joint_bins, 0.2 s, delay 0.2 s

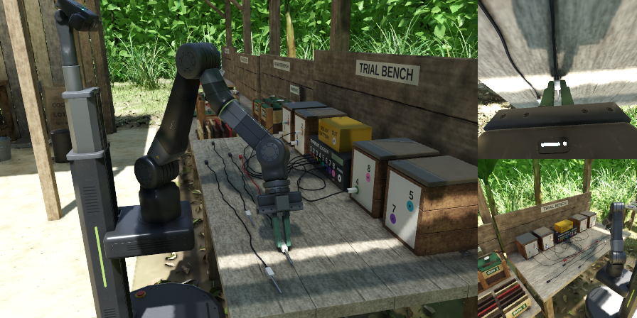R joints 44 37 88 -28 40 65, 382 -487 29, 1 -42 -91, 100 0 1, 12. Torso joints 325. Base. Camera 153 -1291 512, 15 94 -30, 99 -16 -3

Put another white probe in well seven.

126 121 117 151 131 72 0 128 128 128 128
